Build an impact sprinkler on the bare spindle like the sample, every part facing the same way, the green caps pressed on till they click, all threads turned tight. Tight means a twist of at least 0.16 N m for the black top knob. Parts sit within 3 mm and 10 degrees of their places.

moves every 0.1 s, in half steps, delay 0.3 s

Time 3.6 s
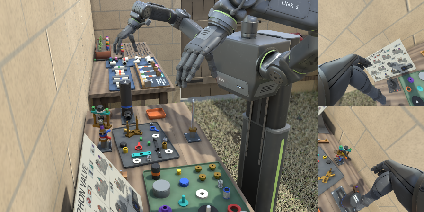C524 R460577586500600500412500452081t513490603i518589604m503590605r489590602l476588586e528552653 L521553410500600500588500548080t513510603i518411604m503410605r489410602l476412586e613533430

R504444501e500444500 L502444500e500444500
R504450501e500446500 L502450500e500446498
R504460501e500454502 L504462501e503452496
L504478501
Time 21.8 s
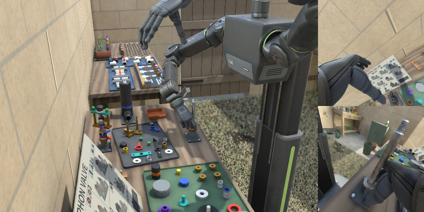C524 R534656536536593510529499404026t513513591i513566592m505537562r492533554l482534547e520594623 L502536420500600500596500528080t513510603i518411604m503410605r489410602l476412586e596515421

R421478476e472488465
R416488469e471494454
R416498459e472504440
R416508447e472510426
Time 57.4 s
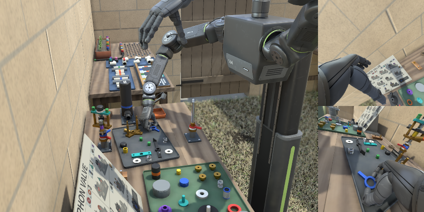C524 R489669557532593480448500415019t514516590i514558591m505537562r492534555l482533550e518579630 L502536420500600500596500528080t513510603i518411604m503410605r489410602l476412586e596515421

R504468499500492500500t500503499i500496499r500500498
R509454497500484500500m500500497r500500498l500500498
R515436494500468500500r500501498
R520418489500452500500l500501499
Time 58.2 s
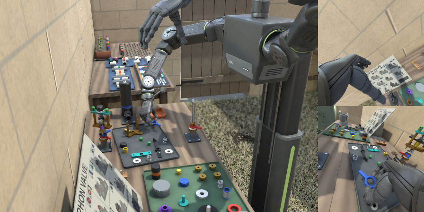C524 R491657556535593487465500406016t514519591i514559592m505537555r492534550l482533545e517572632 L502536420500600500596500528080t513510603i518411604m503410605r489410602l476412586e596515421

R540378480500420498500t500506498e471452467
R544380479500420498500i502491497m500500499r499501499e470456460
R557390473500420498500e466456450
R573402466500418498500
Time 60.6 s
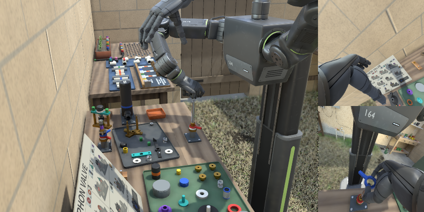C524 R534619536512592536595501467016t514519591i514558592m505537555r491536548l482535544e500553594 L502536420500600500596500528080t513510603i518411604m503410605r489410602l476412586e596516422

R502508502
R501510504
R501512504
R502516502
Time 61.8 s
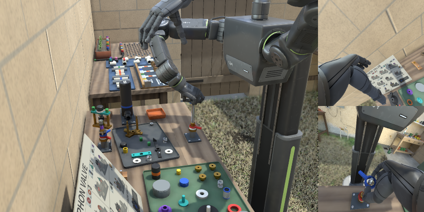C524 R534626537509592538596502471016t514519591i514558592m505537555r491536548l482535544e500555591 L502536420500600500596500528080t513510603i518411604m503410605r489410602l476412586e596516422

R501566504
R502568502
R501566504t500502499r500499501l501499501
R502560502
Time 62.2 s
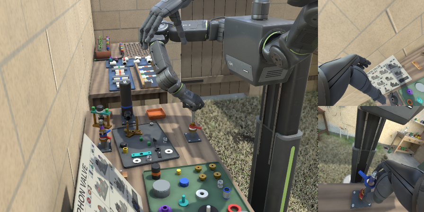C524 R534636537509592538596502471016t514519591i514558592m505537555r491536548l482535544e500561588 L502536420500600500596500528080t513510603i518411604m503410605r489410602l476412586e596516422

R502552502t500503499i501494498
R502544502t500502499i501495499
R502536502
R502528502
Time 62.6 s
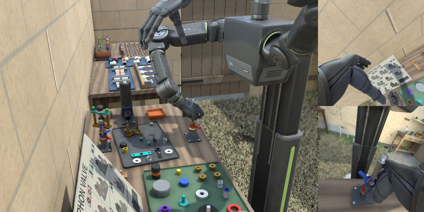C524 R534645537510592538596502471016t514519591i514558592m505537555r491535549l482534545e500567587 L502536420500600500596500528080t513510603i518411604m503410605r489410602l476412586e596516422

R502518502i500495498
hold
hold
hold
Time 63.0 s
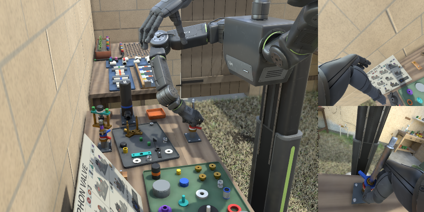C524 R534652537509592538596502471017t514519591i514558592m505537555r491535549l482534545e500572585 L502536420500600500596500528080t513510603i518411604m503410605r489410602l476412586e596516422

R502500502
hold
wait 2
R501500504
hold
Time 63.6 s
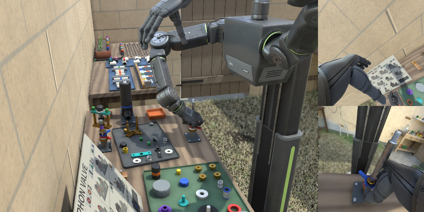C524 R534653537509592538596502471016t514519591i514558592m505537555r491535549l482534545e501572585 L502536420500600500596500528080t513510603i518411604m503410605r489410602l476412586e596516422

hold
hold
Rt500501499i501498499
Rt501500500i500499500
Rt500499500i500501500
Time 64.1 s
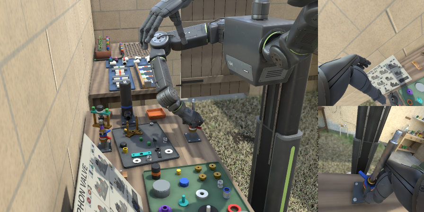C524 R534653537509592538596502471016t514519591i514558592m505537555r491535549l482534545e501572585 L502536420500600500596500528080t513510603i518411604m503410605r489410602l476412586e596516422

Rt500498500i500501500
Rt499497500i500502500
Rt499497500i499503500
Rt499495500i499506500m500500503r500500502l500500501
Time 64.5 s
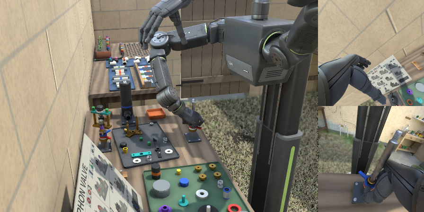C524 R534653537509592538596502471018t515518591i514560592m505537555r491535549l482534545e501572585 L502536420500600500596500528080t513510603i518411604m503410605r489410602l476412586e596516422

Rt499497500m500500505r500500503
Ri500503499m500500505r500500503
Rm500500504r500500503l500500501
R500494502m500500503l500500501
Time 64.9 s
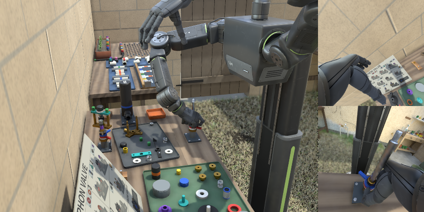C524 R534653537509592538596502471026t514513591i513565592m505537557r491535551l482534546e501572585 L502536420500600500596500528080t513510603i518411604m503410605r489410602l476412586e596516422

R498482502499500496500r500500502l500500501
R487474492l500500501
R472472475l500500501
R454474458r500499501l500500501
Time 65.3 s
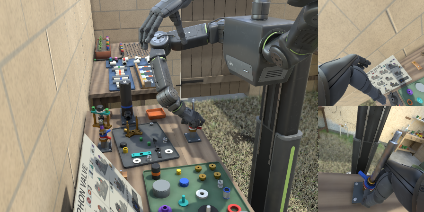C524 R534653537509592538596502471026t513512591i513566591m505537562r491535554l482534547e501572585 L502536420500600500596500528080t513510603i518411604m503410605r489410602l476412586e596516422

R442478445l500500501
R439488443500514500500l500500501e503502458
R445500452500536500500
R453510464498558502500l501499502
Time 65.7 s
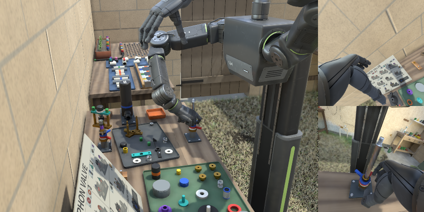C524 R527648531511592537596500471026t513512591i513566591m505537562r491534555l481534548e500571582 L502536420500600500596500528080t513510603i518411604m503410605r489410602l476412586e596516422

R458516473498572502500l501500501
R458518474498576502500l501500501
R458518473500578502500l500500501e503514541
R460518473500578502500e502510537
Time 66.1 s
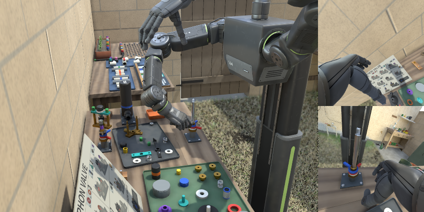C524 R520649524519592534588500452026t513512591i513566591m505537562r491534555l482533549e501572580 L502536420500600500596500528080t513510603i518411604m503410605r489410602l476412586e596516422

R460518473500580502500l500499500e502506537
R462518473498578502500e502504535
R462518473498578502500
R462518475498578502500
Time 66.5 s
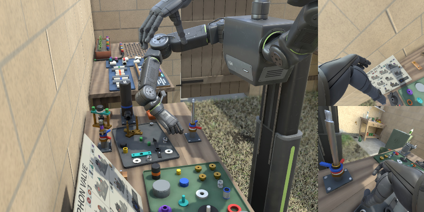C524 R513652519530592523560501420026t513512591i513566591m505537562r491534555l482533550e501575587 L502536420500600500596500528080t513510603i518411604m503410605r489410602l476412586e596516422

R462518475500580502500
R464518475500578502500
R468516476498574502500e496476501
R475512479498560502500e495474493
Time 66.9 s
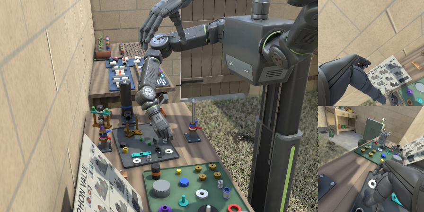C524 R506655513537593506515501401026t513512591i513566591m505537562r491534555l482533550e502575593 L502536420500600500596500528080t513510603i518411604m503410605r489410602l476412586e596516422

R484506489e496482489
hold
hold
R502500502
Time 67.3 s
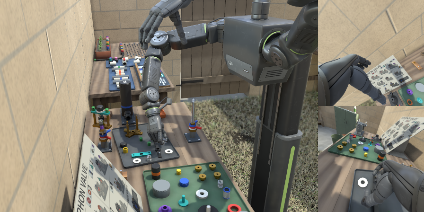C524 R502657509537593493481500402026t513512591i513566591m505537562r491534555l482533550e501573593 L502536420500600500596500528080t513510603i518411604m503410605r489410602l476412586e596516422

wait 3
R517512493500502500500t500499499i500501500
R531526487
R535542484t500499500
R531548485
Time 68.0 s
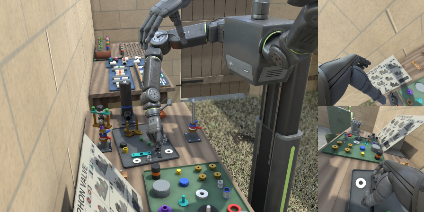C524 R501658509536593492477500403026t513512591i513566591m505537562r491534555l482533550e501571592 L502536420500600500596500528080t513510603i518411604m503410605r489410602l476412586e596516422

R520548491
R513540498
R506526501
R504512503
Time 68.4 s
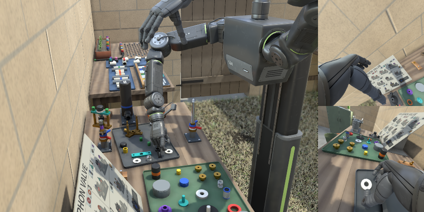C524 R505663506536593492477500403028t513512591i513567591m505537562r491534555l482533550e501575589 L502536420500600500596500528080t513510603i518411604m503410605r489410602l476412586e596516422

hold
hold
hold
Rt500503500i500497500
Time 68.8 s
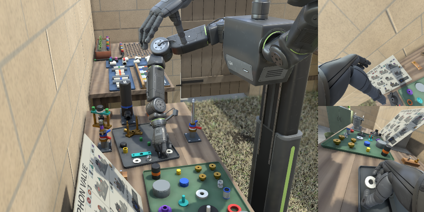C524 R507668506536593492477500403028t513511591i513567591m505537562r491534555l482533550e502579588 L502536420500600500596500528080t513510603i518411604m503410605r489410602l476412586e596516422

Rt500505500i500495501
hold
Rt500504500i501495500
Ri501495500
Ri501495500
